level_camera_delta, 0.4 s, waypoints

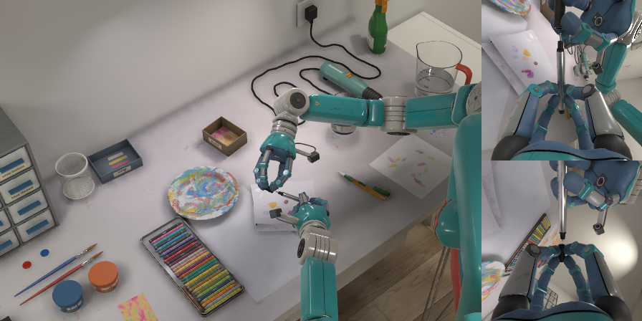R -8 1249 1103, -29 36 -88, -43 -88 -22, 10, tips 0 -11 121, 13 0 122, 0 13 121, -13 0 122. L 81 1287 1077, -3 38 93, -34 -87 35, 11, tips 0 11 123, 13 0 123, 0 -13 122, -12 0 122. Camera 1403, -4 72 69, 100 6 0

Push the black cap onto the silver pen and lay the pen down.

R505501500500500500490t500513492i479500487m499478486r522500486 L500500500500500500489t501486492i477499486m505523485r517498490
